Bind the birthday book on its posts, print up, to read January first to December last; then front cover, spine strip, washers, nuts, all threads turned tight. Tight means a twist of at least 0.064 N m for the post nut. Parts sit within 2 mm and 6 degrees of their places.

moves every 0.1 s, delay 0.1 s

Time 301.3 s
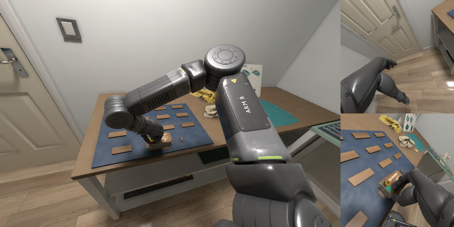C538 R491598329500600500587500550009t515534624i524559625m505558625r490543555l478542551e539520331 L362545225500600500561500420096t515512623i521394624m504394625r487393622l472396602e390548149 E462530

R501499500500516500500l500500501e481469478
hold
R501499500500501501500
hold
Rt502505499
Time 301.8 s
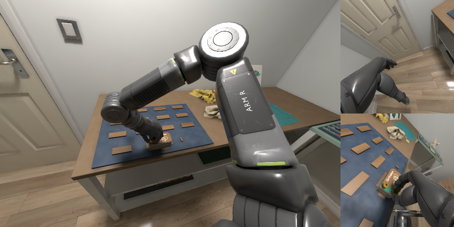C538 R491599330500600500595500533010t515534624i524559625m506559625r490543557l478542551e532510325 L362545225500600500561500420096t515512623i521394624m504394625r487393622l472396602e390548149 E462530

Rt501502500i499498500m500499500
Rt501500500i500501500m500501500
Rt500499500
Rt500498500i500502500m500502500
Rt500498500i500502500m500502500
Rt500498500i500502500m500503500
hold
Rt500498500i500502500m500502500r500498503l500499501
Rr500499503l501497503
Rr500498506l501497504
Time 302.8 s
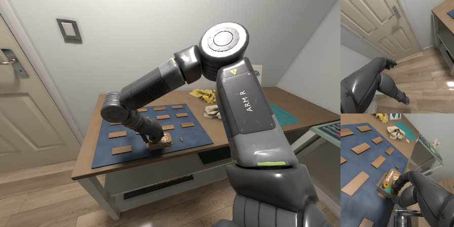C538 R491599330500600500594500533018t515530624i524563625m506564625r490543557l478542552e532510325 L362545225500600500561500420096t515512623i521394624m504394625r487393622l472396602e390548149 E462530

R502496500500494500500r500499505l501499505
R502491500500484500500r500500504
R502488500500468500500i499500500r500500502l500501503
R502489499500451500500r500500502l500500502
R502493499500440500500e540506509
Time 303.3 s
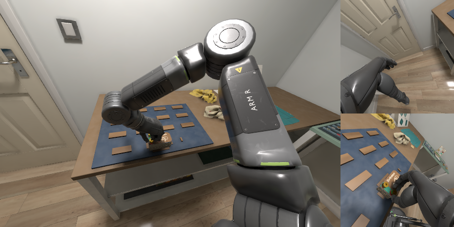C538 R491596330500600500586500551020t515529624i524564625m506564625r490541564l478540558e535509324 L362545225500600500561500420096t515512623i521394624m504394625r487393622l472396602e390548149 E462530

R502496499500434500500e554519516
R502499500500435501500r500499501e564532518
R502499501500434501500
R502499500501436501500l501500501
R502498500501438500500
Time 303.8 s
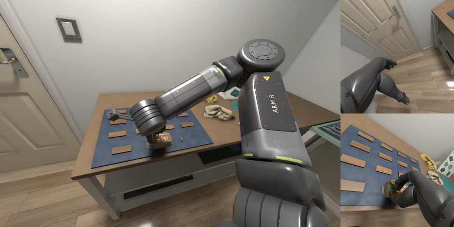C538 R491594329500600499499501600020t515529624i523564625m506564625r490540566l478539559e561517329 L362545225500600500561500420096t515512623i521394624m504394625r487393622l472396602e389548149 E462530

R501499500501442500500
R501499501500446501500e554531487
R501499501500450501500
R501499502499453501500
R500499502500456501500e516527497
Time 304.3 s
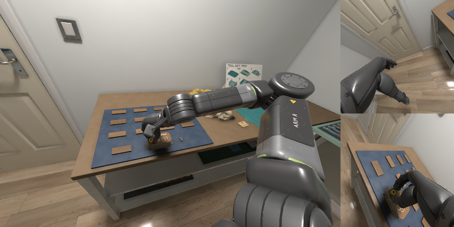C538 R491594329501600500419500558020t515529624i523564625m506564625r490540566l479539560e589532325 L362545225500600500560500420096t515512623i521394624m504394625r487393622l472396602e389548149 E462530

R500499502500457501500e508529502
R501499501500457500500e500525506
R501499501500456500500e493520510
R501499501500454500500e484519513 Le499501500
R500500500500449500500
